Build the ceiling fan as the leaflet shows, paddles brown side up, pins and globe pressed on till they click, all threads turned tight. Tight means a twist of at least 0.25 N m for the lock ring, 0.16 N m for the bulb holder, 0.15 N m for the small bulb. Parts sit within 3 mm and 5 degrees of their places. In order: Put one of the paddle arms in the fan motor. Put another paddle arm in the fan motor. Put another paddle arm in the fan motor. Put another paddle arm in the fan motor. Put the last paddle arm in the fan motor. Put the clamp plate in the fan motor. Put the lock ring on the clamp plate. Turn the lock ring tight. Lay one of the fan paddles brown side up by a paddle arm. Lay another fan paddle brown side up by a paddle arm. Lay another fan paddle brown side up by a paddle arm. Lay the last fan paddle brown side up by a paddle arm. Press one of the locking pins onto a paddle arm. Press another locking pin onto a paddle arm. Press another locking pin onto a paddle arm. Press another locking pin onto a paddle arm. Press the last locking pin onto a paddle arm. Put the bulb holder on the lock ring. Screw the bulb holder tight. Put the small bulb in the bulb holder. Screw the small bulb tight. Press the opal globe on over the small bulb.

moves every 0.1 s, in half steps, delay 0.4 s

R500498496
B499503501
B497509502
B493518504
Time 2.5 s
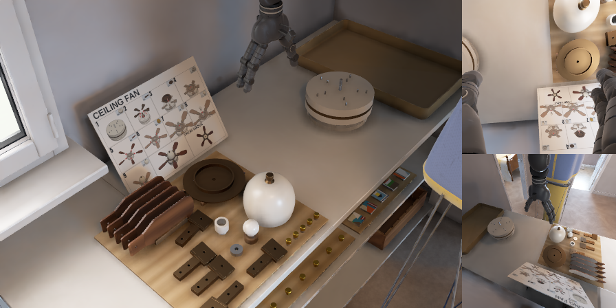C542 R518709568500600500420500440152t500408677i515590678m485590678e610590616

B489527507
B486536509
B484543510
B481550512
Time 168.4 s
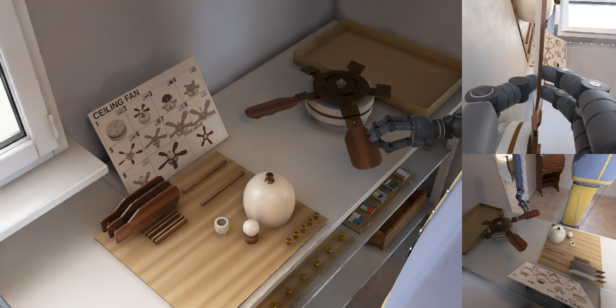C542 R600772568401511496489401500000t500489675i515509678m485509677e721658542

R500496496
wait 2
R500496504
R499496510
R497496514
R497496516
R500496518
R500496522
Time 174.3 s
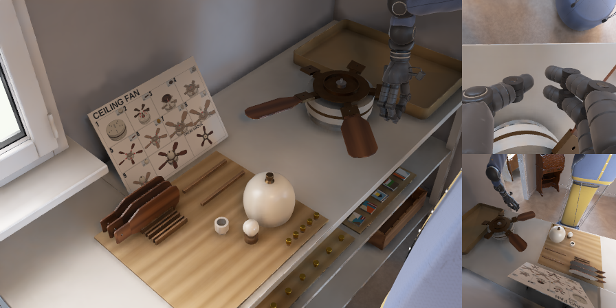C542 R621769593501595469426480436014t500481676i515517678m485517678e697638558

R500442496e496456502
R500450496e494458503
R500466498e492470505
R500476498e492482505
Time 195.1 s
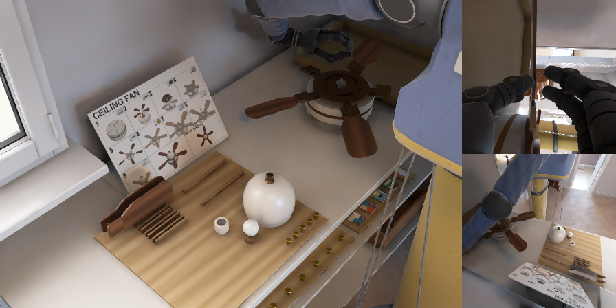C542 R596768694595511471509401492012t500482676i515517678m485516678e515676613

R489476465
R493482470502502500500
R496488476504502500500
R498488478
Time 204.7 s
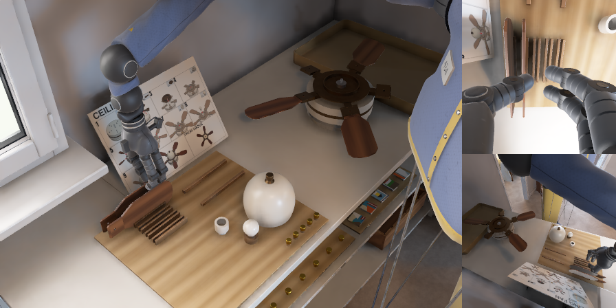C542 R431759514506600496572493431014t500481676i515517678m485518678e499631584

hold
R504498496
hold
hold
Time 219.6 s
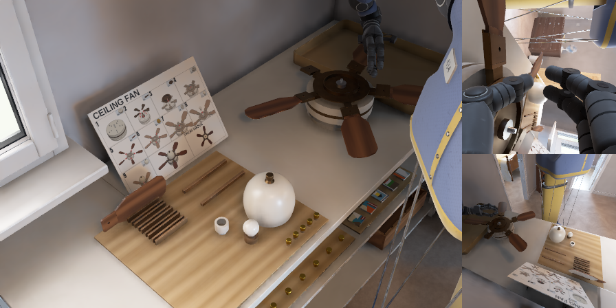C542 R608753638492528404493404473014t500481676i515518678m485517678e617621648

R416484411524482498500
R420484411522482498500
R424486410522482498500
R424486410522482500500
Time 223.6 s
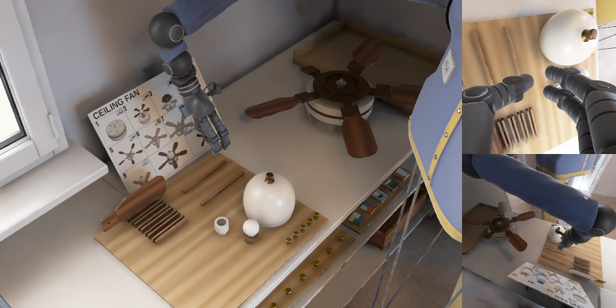C542 R476750537533593485550469419014t500481676i515518678m485517678e530639617

R387516452513486513500e418502391
R385518452513486513500
R383518448513486513500
R395522451513488513500e435506375
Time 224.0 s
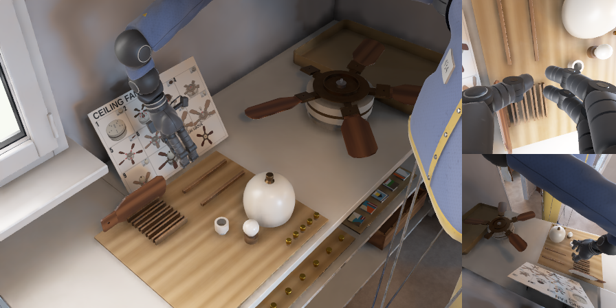C542 R456752530529596496558479421014t500481676i515518678m485517678e508626596

R410526460511490511500e449496382
R437530473507492509500e464510413
R473538488505494508500
R498532500
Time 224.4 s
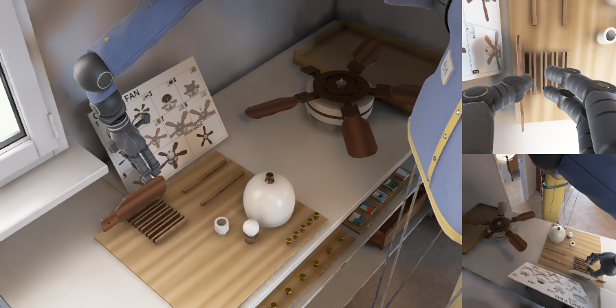C542 R427757518521597509568492427014t500481676i515518678m485517678e491627571

hold
hold
R504498496
hold
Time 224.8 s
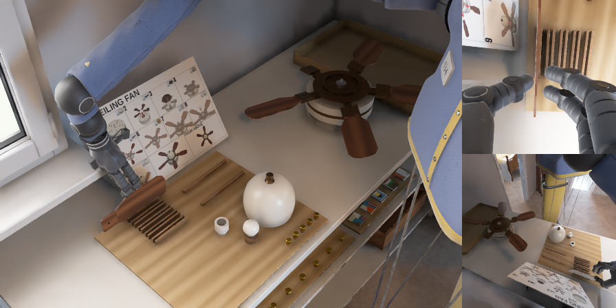C542 R415765514516598515572499430014t500481676i515518678m485517678e484627553

hold
R504498498
R506498499
hold
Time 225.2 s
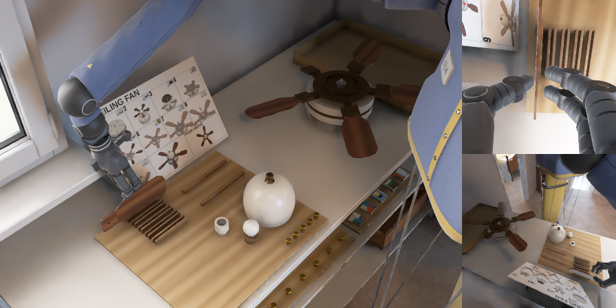C542 R415766514515598514572499431014t500481676i515518678m485517678e484628553

hold
hold
R506512501
R510528505500502498500
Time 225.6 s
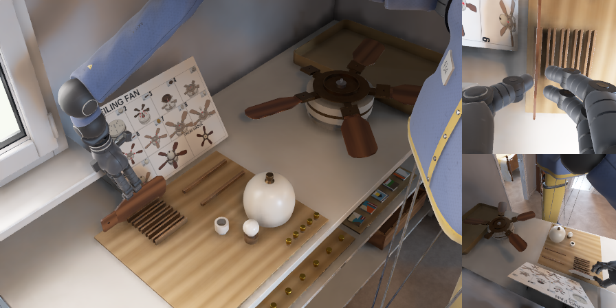C542 R416766514515598514572499431014t500481676i515518678m485517678e484628553

R511536507
R508534503
R506524501
R506516501
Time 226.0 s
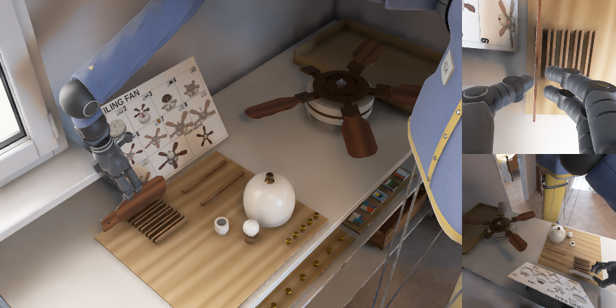C542 R416768515515598514572499430014t500481676i515518678m485517678e484629553

R506512501
R504510500
hold
hold
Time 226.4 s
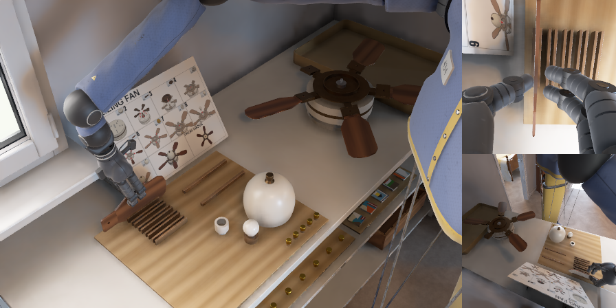C542 R417775516516598514571499430014t500481676i515518678m485517678e484634553

Rt500503500i500496500m500496500
Rt500504500i500495500
Rt500504500m500496500
Rt500504500i500495500m500496500
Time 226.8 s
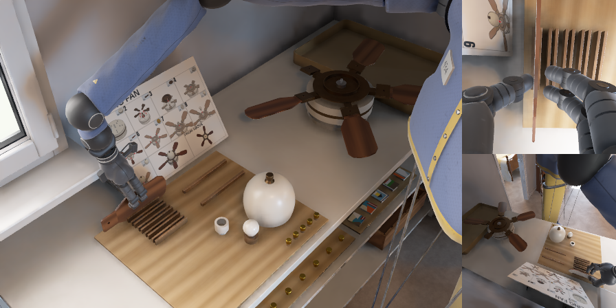C542 R418777516516598514571499430014t500481676i515518678m485517678e484636552

Rt500504500i500495500m500496500
Rt500504500i500495500m500496500
Rt500499500i500500499m500499500
Rt500514493i500489495m500489495
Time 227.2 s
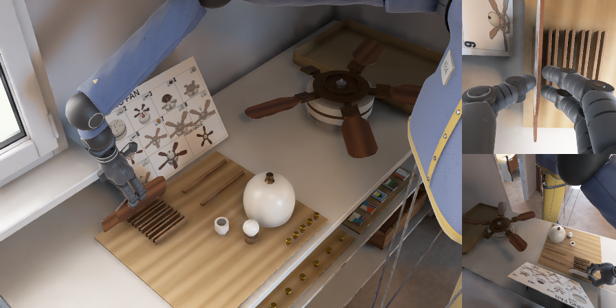C542 R418777516516598514571499430006t500485676i515513678m485513678e484636553

Rt500529483i500478488m500478488
Rt500539474i500469483m500470483
Rt500537476
hold
hold
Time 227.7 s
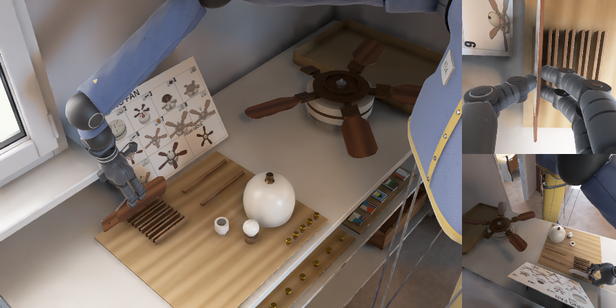C542 R418777516516598514571499430000t500487676i515510677m485510677e484636553

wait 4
R502472500
R502446500
R502414498e503448512
R504390498
R502370498500502500500
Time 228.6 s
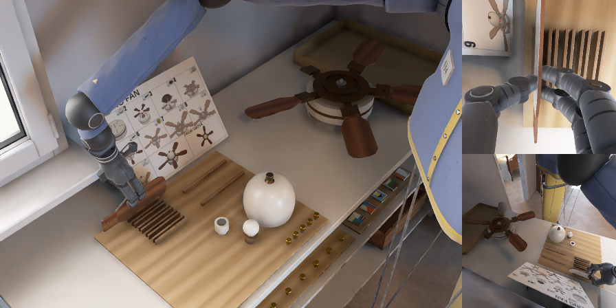C542 R418777516516598514571499430000t500489675i515509677m485510677e484636553

R504368498
R502362500498504500500e509424515
R502364500498508500500e511424513
R504374502496516500500e517414515
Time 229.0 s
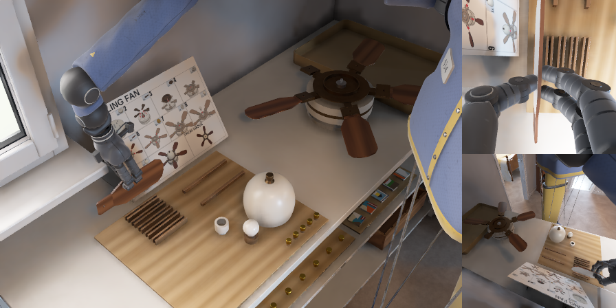C542 R418757517515598514571499430000t500489675i515509677m485510677e485624558

R505390506490528503500e524404518
R503420510487540507500e533420535
R503450516485550511500e542464563
R502470520485554515500
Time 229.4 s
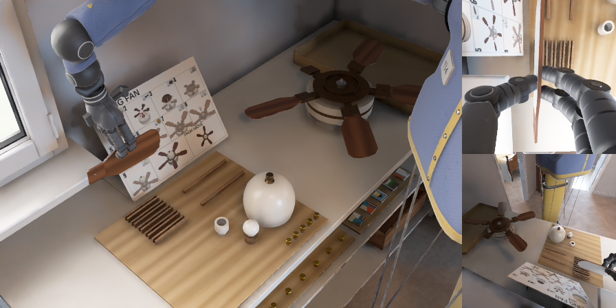C542 R418728517514598512568499427000t500489675i515509677m485510677e489607564

R500482520485554517500
R496490520488554519500
R494494519488554521500
R492498519490550523500
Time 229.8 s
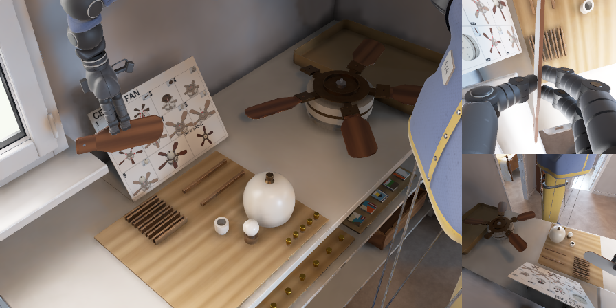C542 R418713519508600499542495409000t500489675i515509677m485510677e497590574

R490500521490548525500
R491502517494538521500
R495502512495526514500
R496500502497512508500
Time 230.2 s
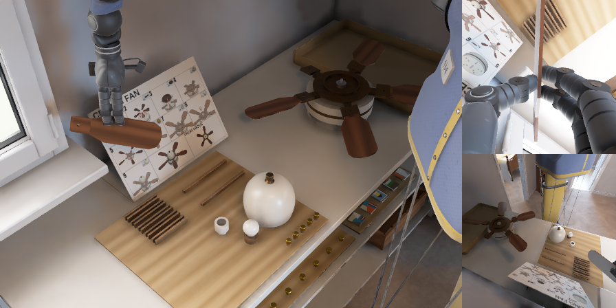C542 R416712524490599490503490401000t500489675i515509677m485510677e508595593

hold
hold
R504496498500500500500
B500500499
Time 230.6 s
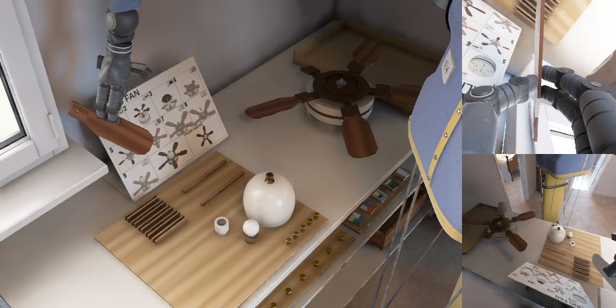C542 R413713528475596489480484403000t500489675i515509677m485510677e515601603

B501503494
B502507486
B504511476
B505516466
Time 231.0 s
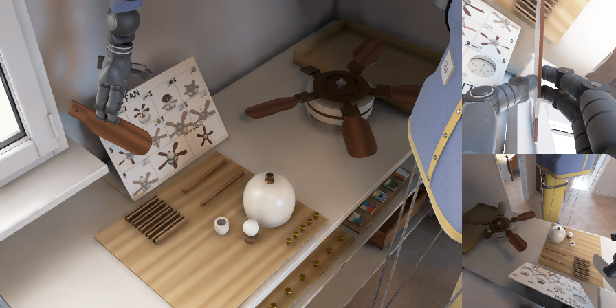C542 R413713528474596489480484403000t500489675i515509677m485510677e516602604

B507521456
B509524448
B510527441
B511531433
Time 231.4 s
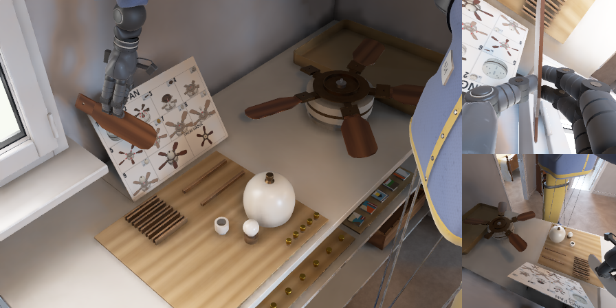C542 R416713535474596490476484404000t500489675i515509677m485510677e522601606

B512533428
B513534425
B514535422
B514536421
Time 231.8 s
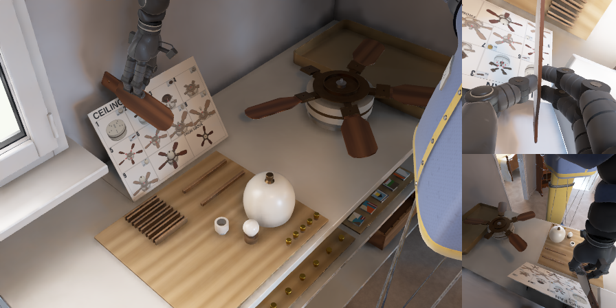C542 R430713560473596495459484410000t500489675i515509677m485510677e543601611

B514537421
B514536422
B513534425
B512532429
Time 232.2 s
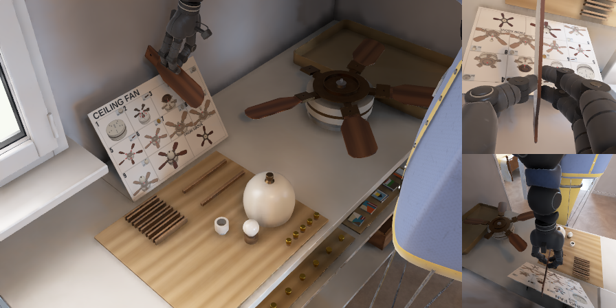C542 R454713590472596502439484422000t500489675i515509677m485510677e576602613

B511530434
B510527441
B508523450
B507520458
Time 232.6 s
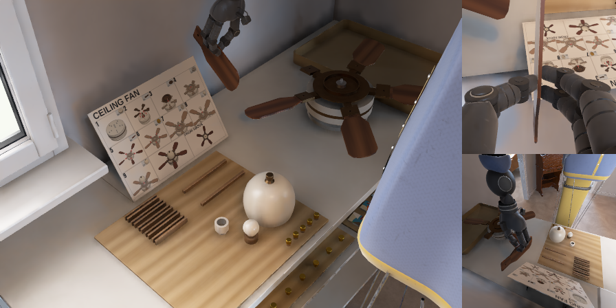C542 R485713612473596508423484438000t500489675i515509677m485510677e609602607

B505515467
B503510477
B502506487
hold
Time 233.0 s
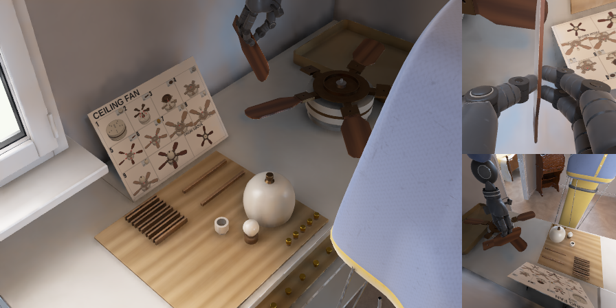C542 R510713624475596512414484452000t500489675i515509677m485510677e633602597

hold
hold
hold
hold
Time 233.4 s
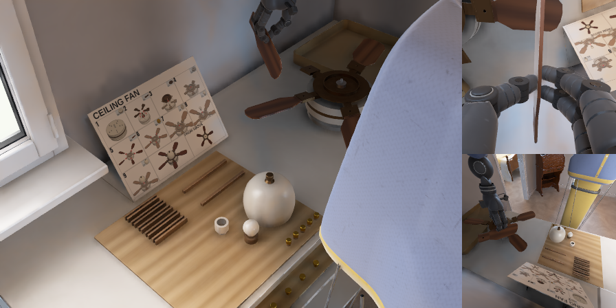C542 R520713627476596514411484457000t500489675i515509677m485510677e643602591

R502498504498510504500
R505502516495522510500
R508514527493534517500
R509524533492544523500
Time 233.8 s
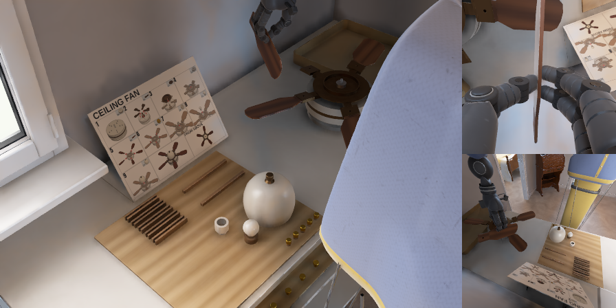C542 R520713627476596514411484457000t500489675i515509677m485510677e642602591

R509530537494548525500
R509530537496548526500e548546494
R507530538500550528500
R507530536502550528500
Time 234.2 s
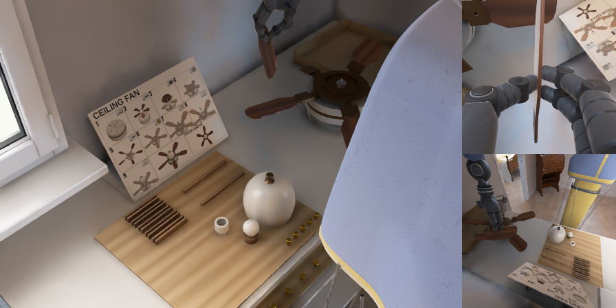C542 R521715632470594515406474477000t500489675i515509677m485510677e647606591

R507530534504550528500
R509532535506550528500
R507532536510550525500e516548495
R507532536512550525500e504544496
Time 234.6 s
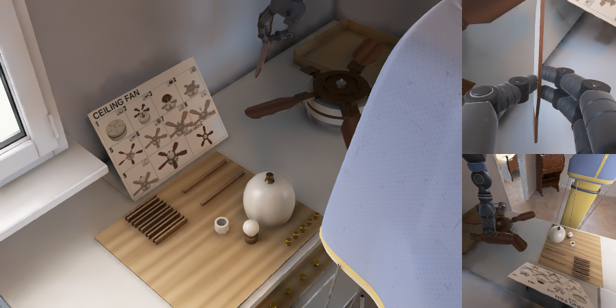C542 R522723641460588526411456512000t500489675i515509677m485510677e656616590

R505532536514550525500e496544498
R505534534516552523500t500535477m500470483
R505532534520552522500
R503532534522550520500
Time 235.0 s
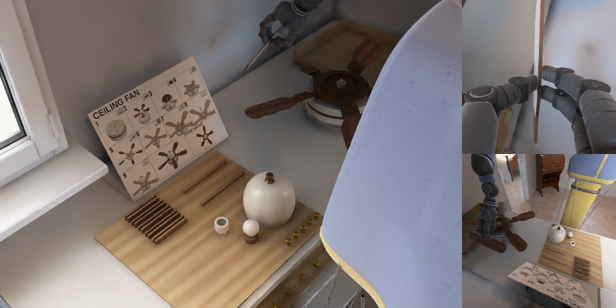C542 R524730650458578546431439540000t500489675i515509677m485510677e662626589

R505534536523550516500e442558505
R503532536525552514500e426558506
R501532536525552514500
R499532538527552512500
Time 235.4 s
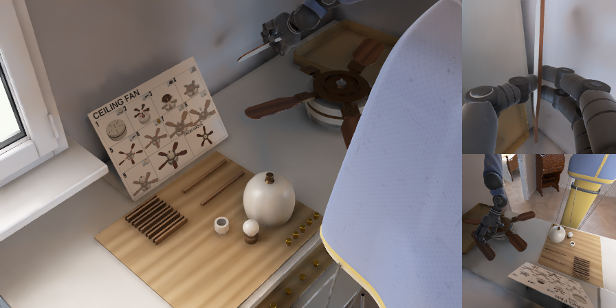C542 R526738660468565569461425553000t500489675i515509677m485509677e659636589

R501534538529552508500
R501534536528550504500
R501534536528550502500
R499532536528550500500
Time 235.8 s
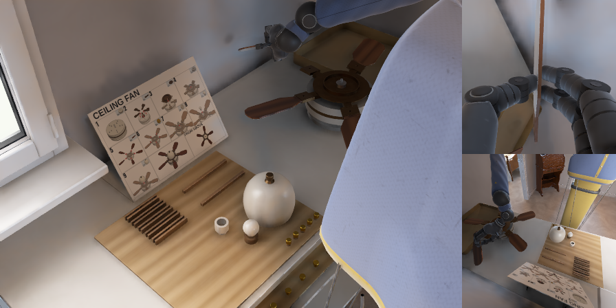C542 R527745669491550586489413549000t500489675i515509677m485509677e645649590

R499532532528548498500
R499530530526544496500
R500532524520536496500e365556448
R499538516516526497500e379550444
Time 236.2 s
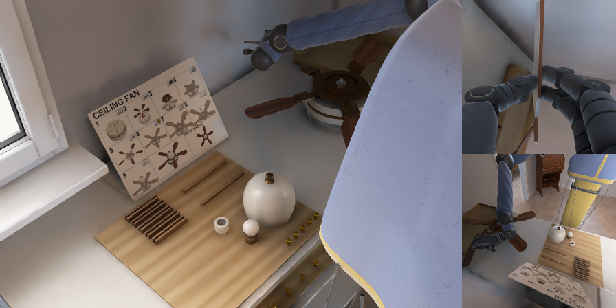C542 R529753679524532592508405531000t500489675i515509677m485509677e624669585

R501542514512520495500e376548435
R499538506508512495500e390542437
R498534498506504497500
R500520496502500500500
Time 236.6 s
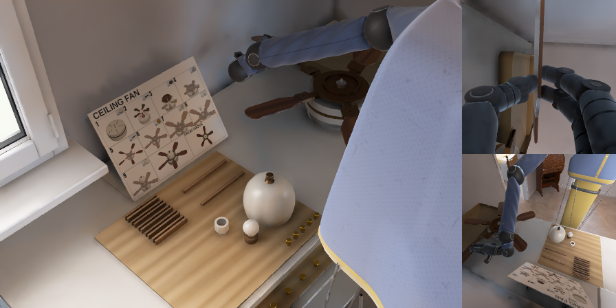C542 R530760685549519585512402515000t500489675i515509677m485509677e597683576

R500504496
hold
hold
R499496494502500498500
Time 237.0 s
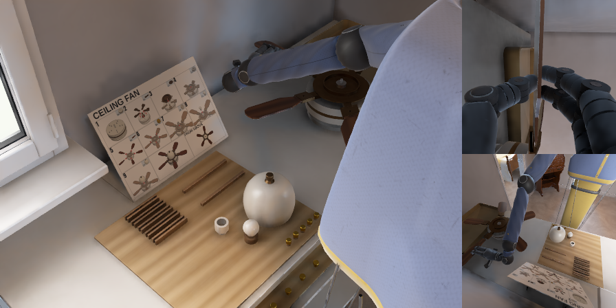C542 R530770688559512580511401507000t500489675i515509677m485509677e577691565

R499498492506502497500
hold
R501494492502500498500
R507494489
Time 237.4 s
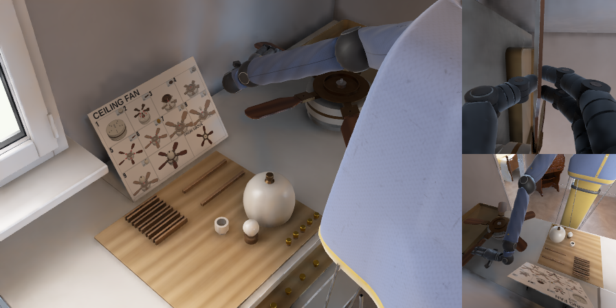C542 R530771688559512580511401507000t500489675i515509677m485509677e576691564

R511496485
R515494485
R515494483
R514494479
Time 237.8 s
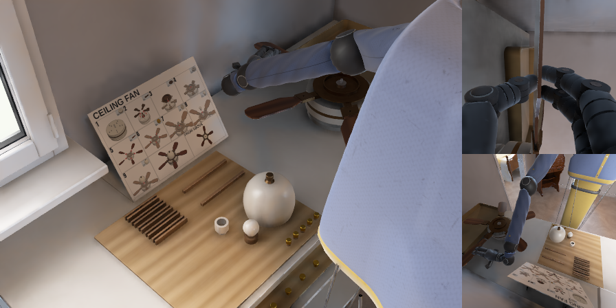C542 R530771687559509580509401505000t500489675i515509677m485509677e573692562

R516496477
R520494476
R520494474
R518494478
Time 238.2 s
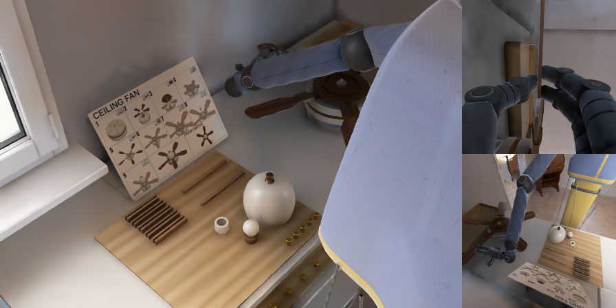C542 R533771684559510580509401505000t500489675i515509677m485509677e581692566

R512496481
R511494485
R507496487
hold
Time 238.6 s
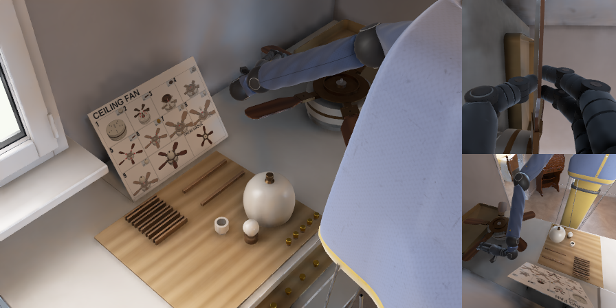C542 R537771679559510580509401505000t500489675i515509677m485509677e590692569

hold
hold
R502494496
Rt500527485i500477488m500477488
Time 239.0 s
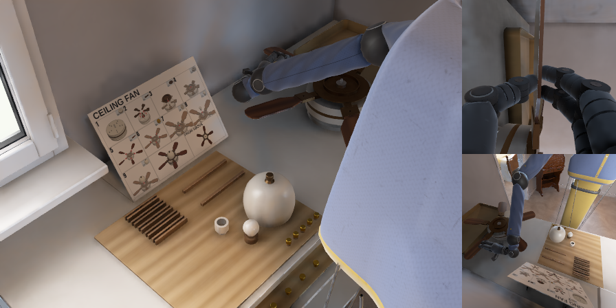C542 R539771677559510580509401505000t500489675i515509677m485509677e595692571

Rt500510496i500492497m500492497
Rt500499500i500501500m500501500
Rt500498500i500502500m500502500
Rt500497500i500503500m500503500
Rt500497500i500503500m500503500
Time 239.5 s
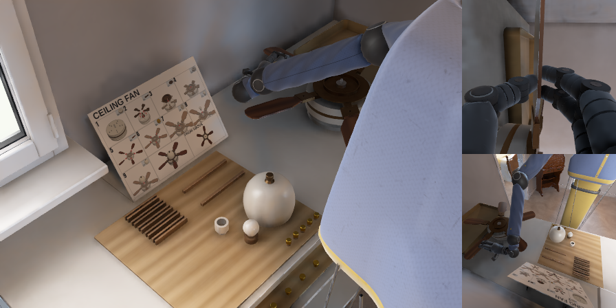C542 R539771677559509580509401505000t500489675i515509677m485510677e595692571

hold
Rt500499499
R497496494
R488494483
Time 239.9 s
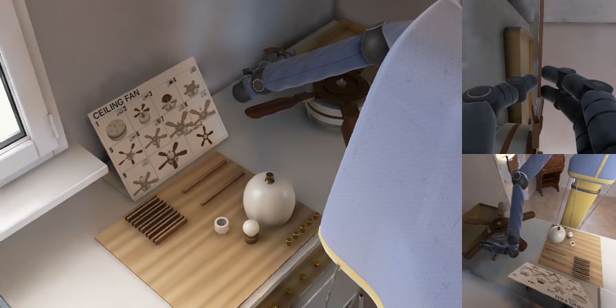C542 R539771677559509580509401505005t500485676i515512677m485512677e595692571

R477490466
R471482448i500502500m500501500
R473474440500500500500t500499501m500502500
R484470449t500498501i500503500m500503500
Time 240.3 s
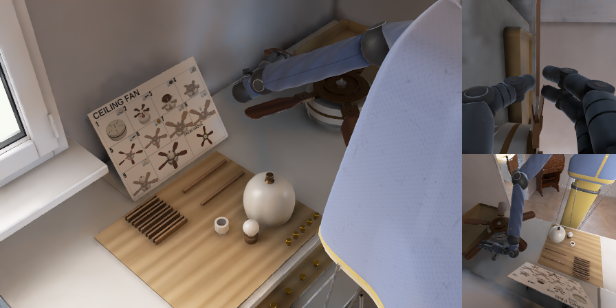C542 R539771677559509580509401505009t500483675i515514678m485514678e595692571

R493472466
R499482484t500499501
Rt500499501
hold
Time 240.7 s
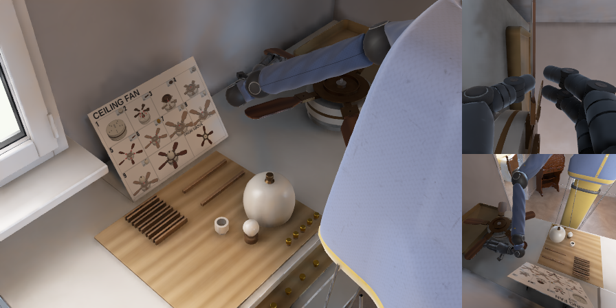C542 R533767666559510580510401505010t500483675i515516678m485515678e597691571

R500496496
Ri500501501m500501501
Rt500490504i500511504m500511504
Rt500467507i500534507m500534507
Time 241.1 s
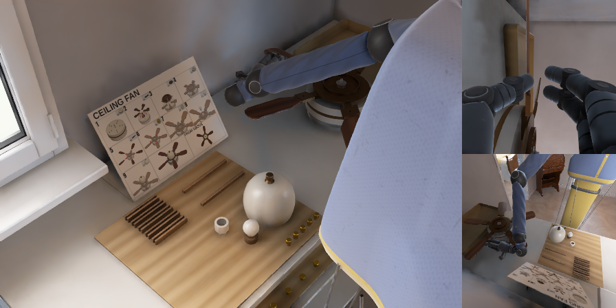C542 R533765663559510580510401505013t500481676i515517678m485517678e599691572

Rt500445505i500555504m500554504
Rt500440496i500556497m500556497
Rt500458493i500543493m500543493
Rt500477493
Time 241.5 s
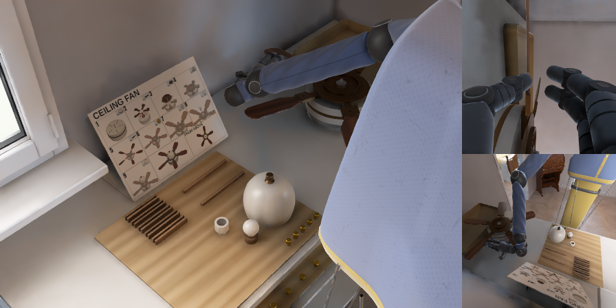C542 R533765663559510580509401505025t500476679i515523680m485523680e599691572

hold
hold
Rt500504500i500497500m500497500
Rt500512500i500489500m500488500
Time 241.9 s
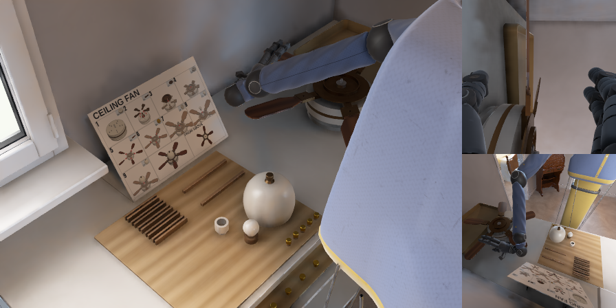C542 R533765663559510580509401505149t500413678i515584680m485584680e599691572

Rt500512500i500489500
Rt500510499i500490499m500490499
Rt500508499i500490499m500490499
Rt500506500i500489500m500489500
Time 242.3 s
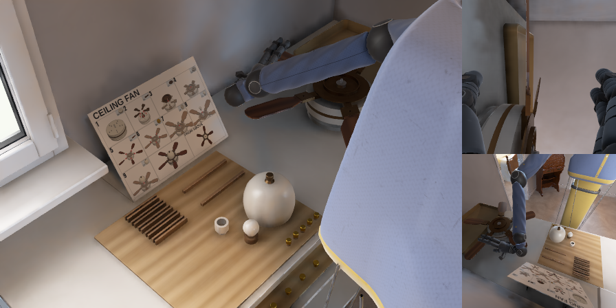C542 R533765663559510580509401505152t500409677i515589678m485589678e599691572

Rt500506500i500488500m500488500
Rt500506500i500488500m500488500
Rt500507500i500489500m500488500
Rt500508500i500488500m500488500
